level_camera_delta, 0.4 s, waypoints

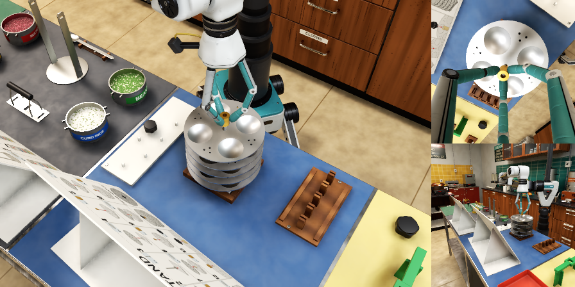R 17 691 608, 5 99 -11, 57 6 82, 15, tips 0 -13 199, 13 8 199, -12 7 199. Base. Camera 879, 0 79 62, 100 0 0

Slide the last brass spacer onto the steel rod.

R500506501500500501485t500507498i491494497m509494497 B500500500
